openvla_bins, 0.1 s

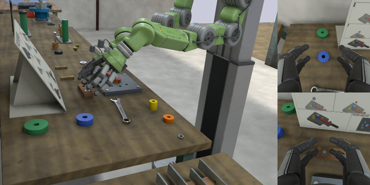R -228 -46 1249, -66 75 -7, -50 -37 78, 30, tips 19 -23 147, 18 23 146, -18 24 146, -18 -23 147. L -166 -31 1011, -72 70 3, -35 -39 85, 80, tips 19 48 147, 18 -48 147, -18 -47 147, -18 47 147. Base. Camera 1424, 7 -92 -39

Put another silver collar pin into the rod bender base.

128 130 129 128 128 128 46 128 130 128 128 127 128 128 127 128 128 129 128 128 128 128 128 128 128 163 128 128 128 128 128 128 128 128 128 128 128 128 128 128 128
